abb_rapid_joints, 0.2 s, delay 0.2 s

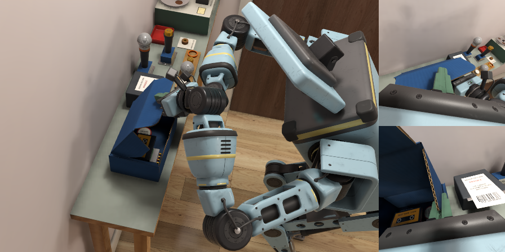R joints 133 10 -95 102 -152 91 97, 639 23 109, 91 -3 -40, -3 -100 -1, 2. L joints 124 43 -51 112 -108 78 31, 601 137 256, 67 -47 -57, -57 -82 0, 0. Torso joints 218. Base. Camera 426 944 1093, 7 -65 -76, -98 -19 7
T_ROB_R: MoveAbsJ [133.0,9.6,-95.2,101.9,-152.2,91.2,96.7], vmax, fine, tool0;
T_ROB_R: g_MoveTo 2.2;
T_ROB_L: MoveAbsJ [124.3,43.0,-50.7,112.2,-107.8,78.0,30.6], vmax, fine, tool0;
T_ROB_L: g_MoveTo 0.0;
Set_torso [217.5];
Set_base [0.0,0.0,0.0];

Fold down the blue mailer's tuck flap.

T_ROB_R: MoveAbsJ [133.1,9.7,-94.5,101.7,-151.3,91.0,96.5], vmax, fine, tool0;
T_ROB_R: g_MoveTo 0.5;
T_ROB_L: MoveAbsJ [117.9,45.1,-54.2,114.1,-112.7,71.6,30.4], vmax, fine, tool0;
Set_torso [216.4];
Set_base [0.0,0.1,0.0];
